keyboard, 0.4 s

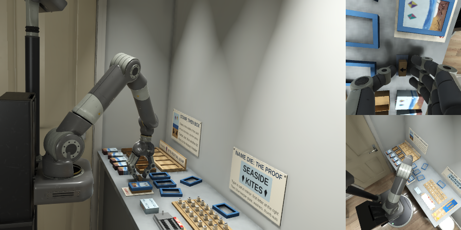R -127 616 1613, -11 99 -5, -90 -12 -42, 32, tips 0 -29 176, 30 26 179, 0 26 179, -30 26 179. Base. Camera 658, 1 18 98, 100 -7 0

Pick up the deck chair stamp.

> f13 s1 x10 thumb 0 5 0 index 0 -6 0 middle 0 -6 0 ring 0 -6 0
